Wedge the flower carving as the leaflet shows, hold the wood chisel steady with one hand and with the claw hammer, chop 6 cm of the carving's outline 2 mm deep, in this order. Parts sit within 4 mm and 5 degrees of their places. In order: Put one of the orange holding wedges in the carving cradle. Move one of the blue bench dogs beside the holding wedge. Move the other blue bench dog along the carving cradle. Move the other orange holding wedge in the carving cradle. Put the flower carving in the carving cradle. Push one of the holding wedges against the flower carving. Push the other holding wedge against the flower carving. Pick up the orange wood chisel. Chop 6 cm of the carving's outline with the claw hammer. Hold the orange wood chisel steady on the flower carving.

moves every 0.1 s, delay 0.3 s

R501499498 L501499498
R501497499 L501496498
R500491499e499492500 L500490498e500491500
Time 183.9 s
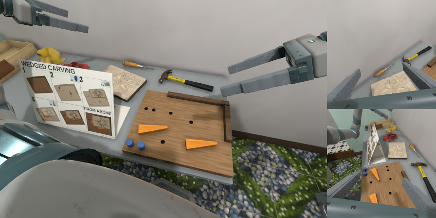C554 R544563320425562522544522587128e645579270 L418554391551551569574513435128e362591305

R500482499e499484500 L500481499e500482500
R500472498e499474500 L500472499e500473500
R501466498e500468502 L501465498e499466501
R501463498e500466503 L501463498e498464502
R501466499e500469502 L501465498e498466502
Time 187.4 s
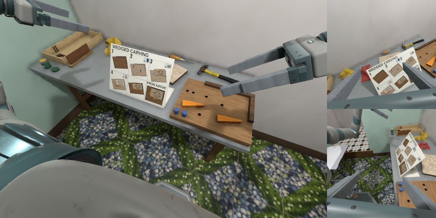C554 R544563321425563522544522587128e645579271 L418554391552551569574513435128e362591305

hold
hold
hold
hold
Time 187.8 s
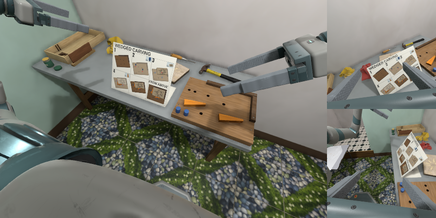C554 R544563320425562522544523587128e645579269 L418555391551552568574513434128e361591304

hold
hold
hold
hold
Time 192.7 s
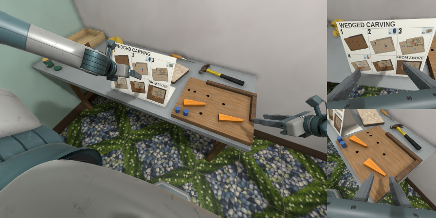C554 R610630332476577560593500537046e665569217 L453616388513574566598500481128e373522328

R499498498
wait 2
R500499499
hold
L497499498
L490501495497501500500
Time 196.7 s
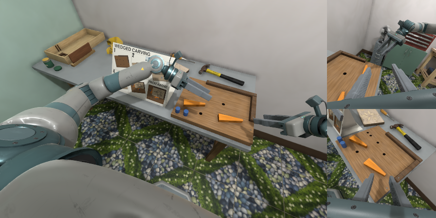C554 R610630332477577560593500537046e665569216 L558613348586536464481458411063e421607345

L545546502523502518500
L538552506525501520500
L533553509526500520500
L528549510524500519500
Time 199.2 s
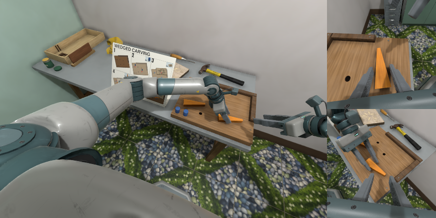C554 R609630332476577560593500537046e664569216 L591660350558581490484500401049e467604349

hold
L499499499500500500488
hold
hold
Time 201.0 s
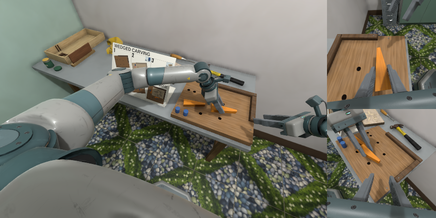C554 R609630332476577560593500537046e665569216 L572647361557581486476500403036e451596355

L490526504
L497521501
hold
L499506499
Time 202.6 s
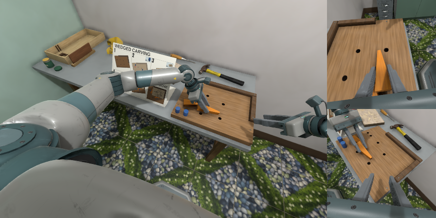C554 R610630332476577560593500537046e665569217 L564658365557581484472501404036e444600354

hold
hold
hold
R497497498
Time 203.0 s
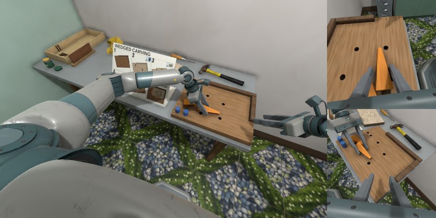C554 R609630332476577560593500537046e664569216 L564661365556581483471500404050e444601352

R491498501500498500500 L498498499
R482497505500495500500 L498498500
R465495511500490500500 L498494500
R449492517500485500500 L497488500
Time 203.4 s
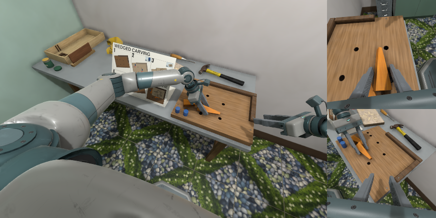C554 R608630332476577560593500537046e665569217 L564661365556581483471500404050e444601353

R435490521500481500500e492507554 L494476501500499499500
R426489523500478500500e488507563 L490467503500498499500
R422489523500477500500e484505567 L480462507500493499500e476481508
R421489523501477500500e480505569 L468463510500488499503
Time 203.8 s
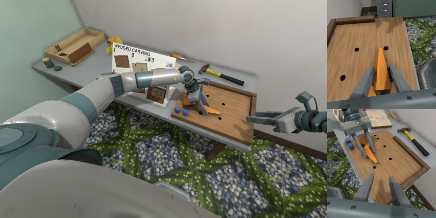C554 R596628336468577556587500549046e663571227 L563658365556581483472500404050e443600353

R421489523500477500500e476502571 L457467513500482499500
R422490523500477500500 L450469516500479498500
R426495522500479500500 L447470517500477498500
R432503521501481500500 L446470518500476498500
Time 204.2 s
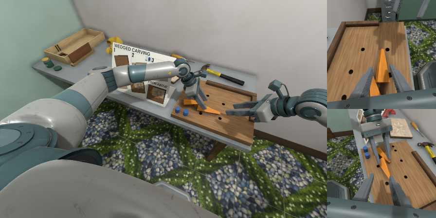C554 R569625344454577545570500571046e657572247 L554645368559580492485501401053e433594355

R442516519501486500500 L446470518500476498500
R451528518501490500500 L446471518500476498503
R461540516 L446471517500476498500
R470544515 L446471517500476498500
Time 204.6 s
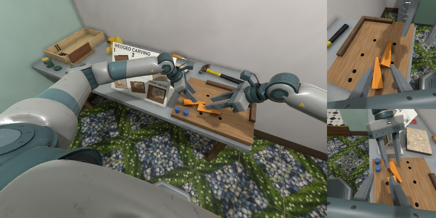C554 R550625350447577536555500583046e648574267 L539637373561579506508501400053e415590352

R479538511e480521516 L445471517500476498500
R486528507e485515511 L445471518500477498500
R493516503500500500500 L447472517500478499500
L452474515500479499503
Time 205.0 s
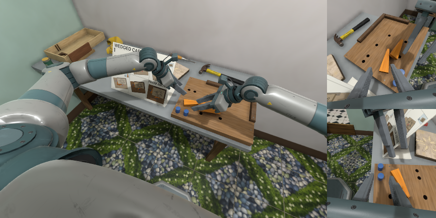C554 R538639355445577533551500586046e639583275 L520627380559577524537500407056e399585346

L463480511500484499500
R500500499 L475486507500488499500
L486492504
hold
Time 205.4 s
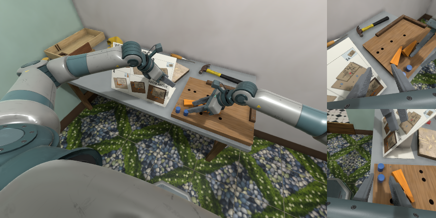C554 R537642356445577533551500586046e637585277 L506620384554577535555500416059e388580341

L498498500
hold
hold
hold
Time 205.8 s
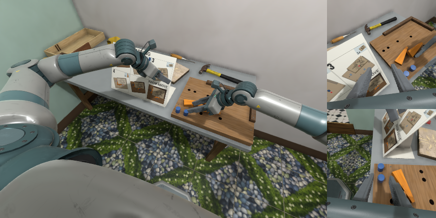C554 R537642356445577533551500586046e637585277 L502619385552576538559499420059e385579339

hold
hold
R501499499
L502499498
R502499499
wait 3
R500499498
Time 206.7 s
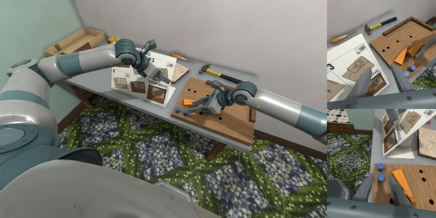C554 R537642356445577533551500586046e637585276 L503619385552576538559499420059e386579340

hold
R500501499
R499504499
R497511501
R496519502
R494526503
R493530504
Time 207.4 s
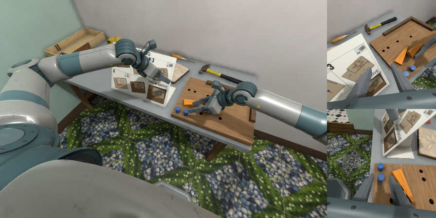C554 R537643356445577533551500586046e637585277 L503619385552576538559499420059e386579340

R492528504
R492524504
R492519504
R492515503
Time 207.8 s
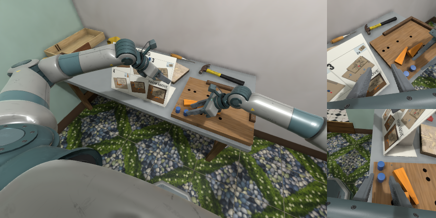C554 R535651358445577533551500586046e634591277 L503619385552576538559499420059e386579340

R494512502
R496509501
R498505501 L502499496500499501500
L503499492501497501500
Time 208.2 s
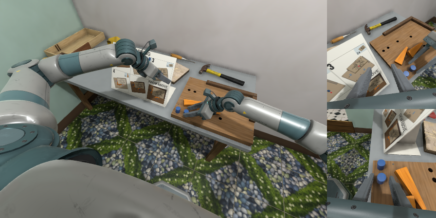C554 R532658359445577533551500586046e630594278 L503619385552576538559499420059e386579340

R500500499501500500460 L507500484500492500496e511505506
R500499499500500500460 L511501474500487500500
R500499498500500500473 L514501465500482500500
R500499499 L517501459501478500500
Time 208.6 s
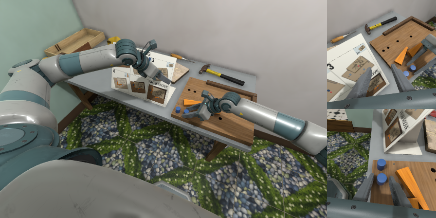C554 R532660360445577533551500586027e630595279 L503619383551577540562500421055e387580340

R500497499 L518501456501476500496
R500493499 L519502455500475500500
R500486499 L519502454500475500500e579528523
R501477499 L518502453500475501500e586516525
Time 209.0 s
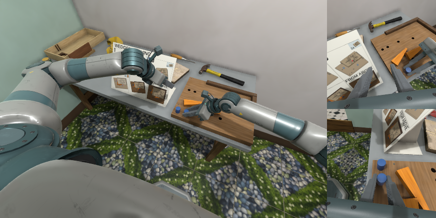C554 R532660360445577533551500586027e629595279 L508620372541577549577500436051e398587345

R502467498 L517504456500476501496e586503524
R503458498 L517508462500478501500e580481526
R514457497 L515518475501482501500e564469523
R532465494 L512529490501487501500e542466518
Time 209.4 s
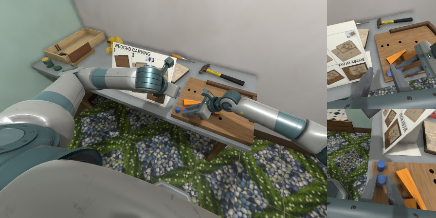C554 R532656360445577533551500586028e631592279 L513621360529577557590499456047e423593353

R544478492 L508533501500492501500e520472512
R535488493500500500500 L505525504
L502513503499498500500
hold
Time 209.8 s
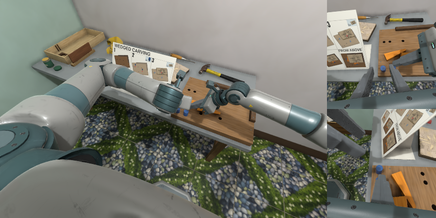C554 R539643359445577533552500586000e637585277 L518628353516576563597500475047e439585359

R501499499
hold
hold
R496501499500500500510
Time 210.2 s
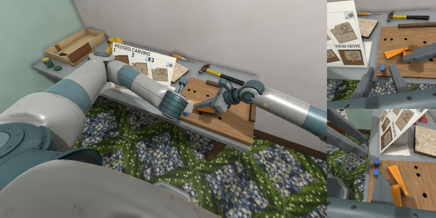C554 R544642358445577533551500586000e639584274 L519632354515576563597500477047e440583360

R492505498500500500535
R484511498
R479517498500500500511
R477524499
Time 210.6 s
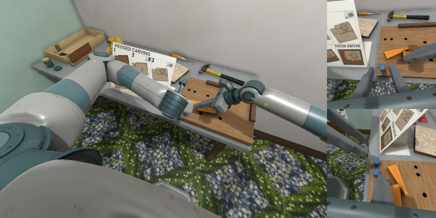C554 R544642358445577533551500586025e639584274 L519632354515577562597500476047e439583360

R478529500
R482530502
R485527503
R489523504
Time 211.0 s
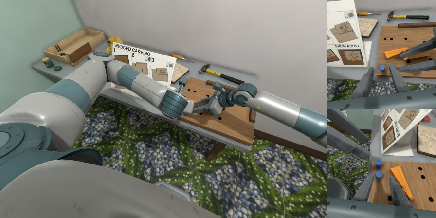C554 R537649358445577533551500586046e635589276 L519632354515577562597500476047e440583360

R491519504
R493513503
R495508503
R497504501
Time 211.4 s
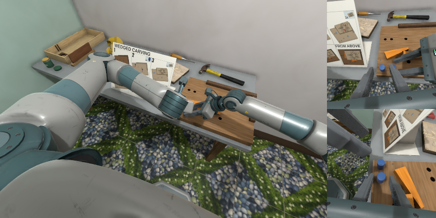C554 R533657359445577533551500586046e631595278 L519632354515577562597500476047e440583360

hold
hold
hold
R500499499500500500460
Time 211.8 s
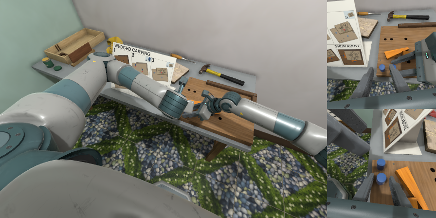C554 R532660360445577533551500586046e629596279 L519632354515577562597500476047e440583360

R499499499500500500460
R499499499500500500466
hold
hold
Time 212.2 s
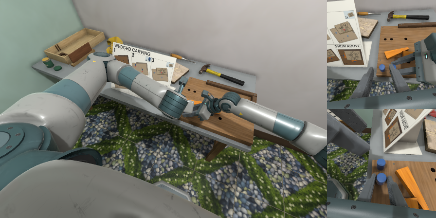C554 R531660360445577533551500586027e629596279 L519632354515577562597500476047e440583360

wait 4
R499500500
hold
hold
L501510505e497496501
L502520510e496492502
L503528515e496488503
L503528515e498486504
L502520511e499489503
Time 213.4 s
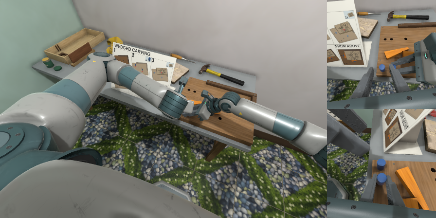C554 R531660360445577533551500586027e629596279 L519634355515577563597500476047e439582360

hold
hold
hold
L499500499
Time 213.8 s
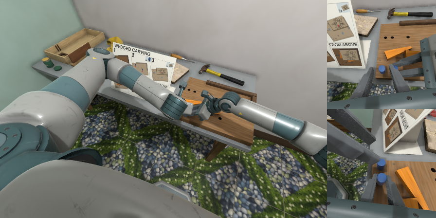C554 R531660360445577533551500586027e629596279 L520642359515576563597500477047e439579361

hold
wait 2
L499500500
hold
hold
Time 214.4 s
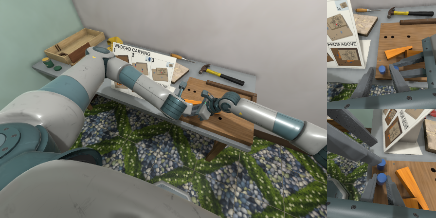C554 R531660360445577533551500586027e629596279 L520642359515577562597500476047e439579361

L499499499
L499499499
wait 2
R499497500
R499493500
R499486500
R499479500
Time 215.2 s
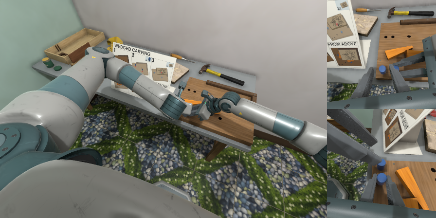C554 R531660360445577533551500586027e629596279 L520642360515577562597500476047e438579361

R499476499
R499476499e505487503
R502479498
R508481496
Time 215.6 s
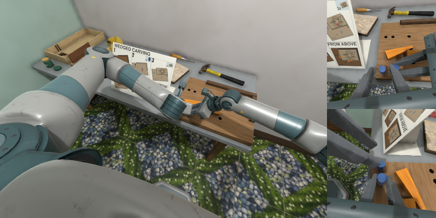C554 R531655360445577533551500586027e630594279 L520642359515577562597500476047e438579361

R520479491
R534476488
R550476486 L500502499
R563479486 L501507501
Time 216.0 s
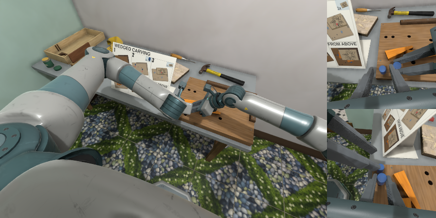C554 R535648359445577533552500586027e633590279 L520642359515577562597500476047e438579361

R572485488 L501516503
R576491491e531485460 L502523505
R574497493e526489462 L502528507
R569501494e520493467 L502530507
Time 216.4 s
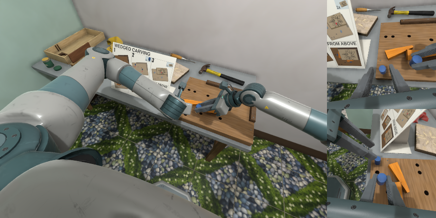C554 R554642355445577533551500586027e643584268 L520645360515577562597500476047e438580361

R557510495e513500474 L501527508
R543518496 L501522508
R526522497 L501518508
R512522498 L501514508
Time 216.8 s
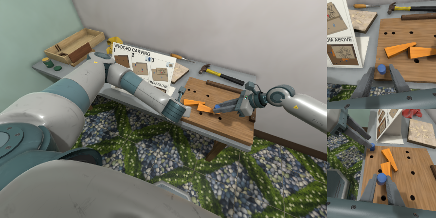C554 R573643354444576533551500586027e651582257 L521654362515577563597500477047e437584359

R504516499 L501510506
L500507504
hold
L500501500500500500460
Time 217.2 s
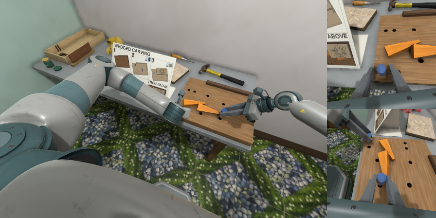C554 R580650353444576533551500586027e651585254 L521659365515577563597500477047e437587358

L499500499500500500460
L499499499500500500465
hold
hold
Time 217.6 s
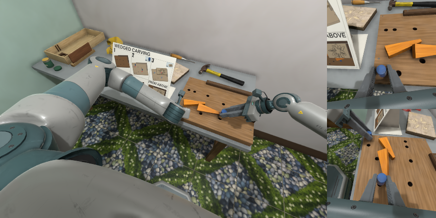C554 R580651354445577533551500586027e651585254 L521660366515577562597500476027e437587358

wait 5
L499495499
L499490499e502492503
L499481499
L500472499
L501461501
L504454505e502473508
